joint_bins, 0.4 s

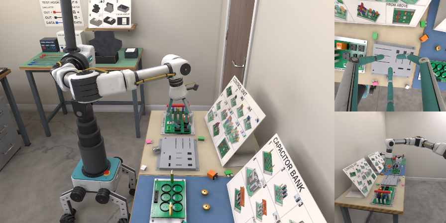R joints 116 54 -107 90 -85 83 -38, 616 -280 150, 18 -3 -98, -30 -95 -3, 44, tips 0 -28 199, 25 14 200, -24 14 200. Torso joints 288. Base. Camera 651 -1263 799, -10 86 -51, 99 10 -2

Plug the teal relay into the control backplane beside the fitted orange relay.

127 162 133 118 119 125 75 64 128 128 128 128 128 128 128 128 128 128 128 128 128
